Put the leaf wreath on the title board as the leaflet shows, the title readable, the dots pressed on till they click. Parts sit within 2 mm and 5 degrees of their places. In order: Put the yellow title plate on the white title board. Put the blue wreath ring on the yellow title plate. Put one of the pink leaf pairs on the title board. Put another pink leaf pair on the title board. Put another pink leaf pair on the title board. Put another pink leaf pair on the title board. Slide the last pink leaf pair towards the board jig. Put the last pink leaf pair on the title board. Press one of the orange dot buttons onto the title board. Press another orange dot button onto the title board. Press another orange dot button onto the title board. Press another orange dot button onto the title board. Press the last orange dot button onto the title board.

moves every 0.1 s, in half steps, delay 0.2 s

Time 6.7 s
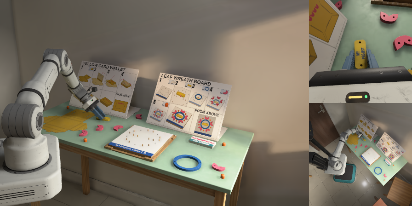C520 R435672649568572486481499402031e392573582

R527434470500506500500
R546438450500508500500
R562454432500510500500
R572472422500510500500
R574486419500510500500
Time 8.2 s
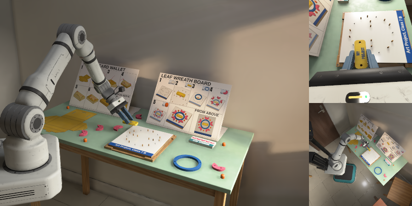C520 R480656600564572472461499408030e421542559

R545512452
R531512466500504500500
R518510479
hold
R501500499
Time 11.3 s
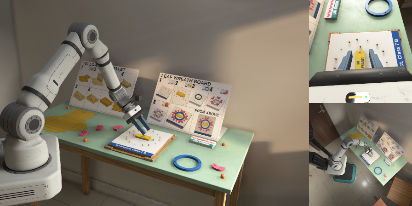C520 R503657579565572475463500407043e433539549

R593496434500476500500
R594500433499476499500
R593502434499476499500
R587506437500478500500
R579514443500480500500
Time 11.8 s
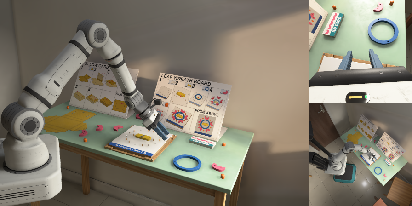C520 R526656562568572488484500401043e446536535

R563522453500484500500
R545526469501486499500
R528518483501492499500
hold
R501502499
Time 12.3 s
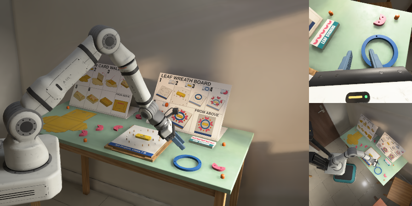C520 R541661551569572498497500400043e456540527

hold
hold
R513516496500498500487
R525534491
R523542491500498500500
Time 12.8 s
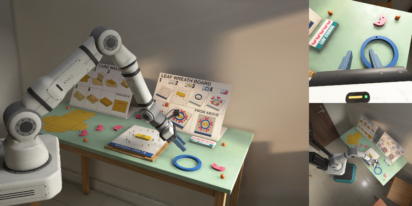C520 R541662551569572498497500400043e456541527

R510534499
R500524500
R500518500
R500512500
hold
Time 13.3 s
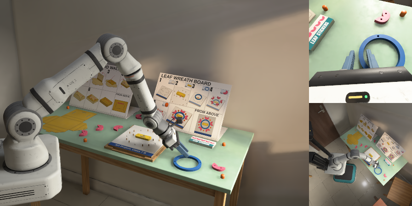C520 R545671550569572499499500400030e462547527

hold
hold
hold
R500500500500500500476
hold
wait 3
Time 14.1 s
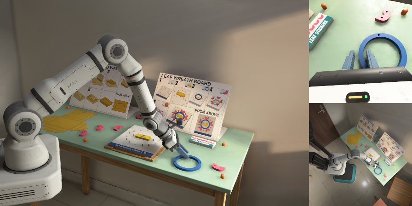C520 R545672550569572499499500400027e463548528

hold
R497486500
R497466500
R487446513500506500500
R471436530500512500500
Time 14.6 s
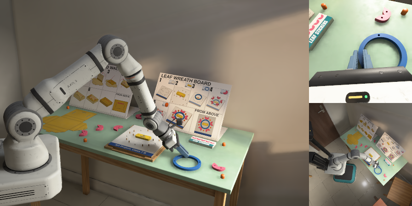C520 R545670550569572499499500400012e461546527

R451442553499516501500
R434458567499520501500
R426476578500522500500
R421490583500522500500
R421498583500520500500
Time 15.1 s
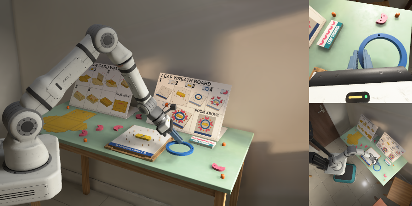C520 R534657561569572490486500401012e448539535

R423500584500520500500
R423502584500520500500
R423504584500522500500
R427510577501520501500
R437518567501516501500
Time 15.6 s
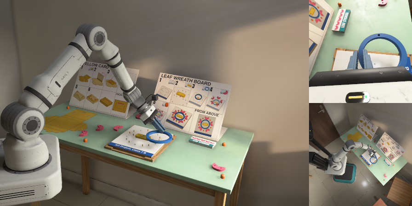C520 R514656583566572478468500405012e437543551

R454520550500512500500
R469522534500510500500
R483516520
R493508507
hold
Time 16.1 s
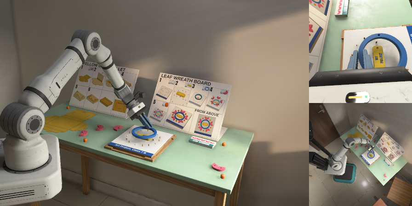C520 R501661597563572470456501410012e432550560

hold
hold
R503504497
R504510496
R503514497501498499500
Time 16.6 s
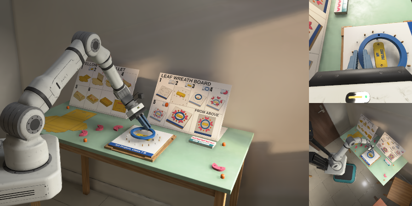C520 R501662597562572470456501410012e432550560

R501512499
R499510499
R500510500
R500512500
R500512500
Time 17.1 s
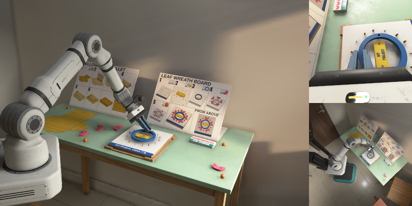C520 R501665597563572471457501410012e433552561

hold
hold
hold
R500500500501500501510
hold
R500500500500500500500
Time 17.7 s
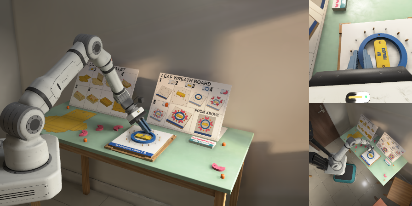C520 R501667597563572471457501410012e433553561

hold
R500496500
R500486500
R500474500
R500466500
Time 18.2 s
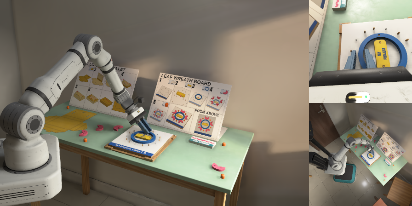C520 R501666597563572472457502410022e433552561

R500470500
R500484500
hold
R500498500
hold
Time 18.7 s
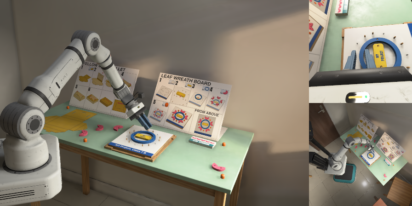C520 R501660597563572472457502410022e432549559

hold
R473498507500498500540
R445496516501496501540
R420494525500496503540
R408494528500494503538
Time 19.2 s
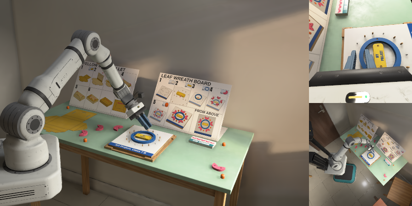C520 R500660597563572472458502409022e431548559

R401494532500494503500
R396492532500494503500
R397494530500494503500
R398496532500494503500
R397494533500492503500
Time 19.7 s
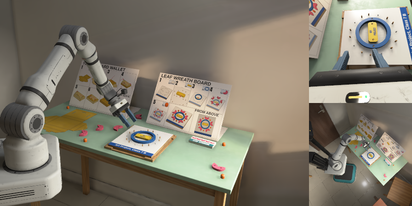C520 R476659605563574475462501407066e418544562

R396494532500492503500
R397496530501494504500
R400500530500494506500
R410508529499494504500
R422516525500494503500
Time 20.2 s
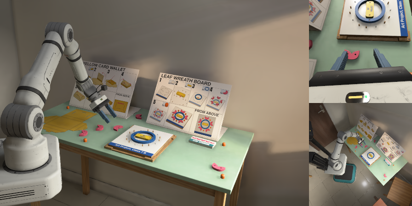C520 R447657614563575480469501405068e400542565

R442524519
R460524512500498503500
R480516506
hold
hold
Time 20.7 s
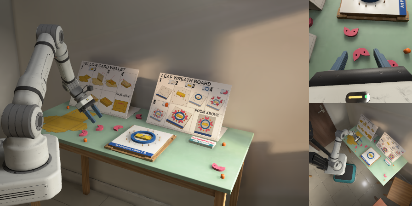C520 R431662619562577482472500404068e392546568

hold
hold
R513516496501504499500
R523534491501510499500
R521540493
R508534497500504500500
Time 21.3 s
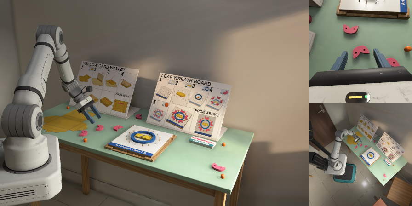C520 R432664618562577481471500404068e394548570

R500524500
R500520500
R500510500
hold
hold
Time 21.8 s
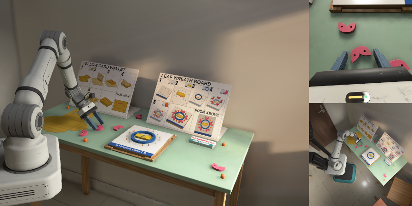C520 R434672618561576479468500405068e395553573

R500500500
R500500500500500500479
hold
R500500500
hold
hold
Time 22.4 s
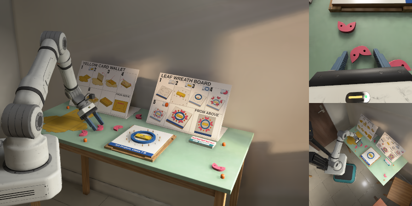C520 R434672618561577479468500405059e395553573

hold
R500496500
R501478499
R506456494500498500500
R521440479500492500500
R538436459500484500500
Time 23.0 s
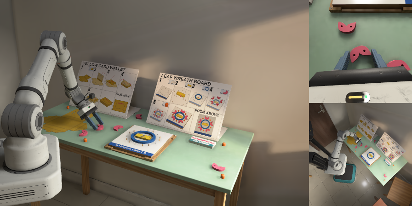C520 R434670618561576479468500405056e395552572

R556448440500478500500
R567464429500476500500
R574482422500476500500
R577492422500478500500
R577498422500478500500
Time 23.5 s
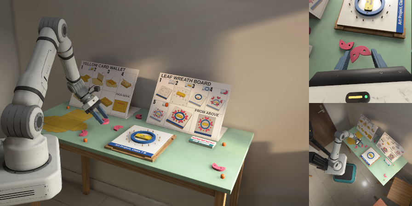C520 R445657607563577489482501402056e400536559

R577500422500476500500
R574506422500476500500
R569510425500478500500
R556516440500482500500
R544520453500484500500
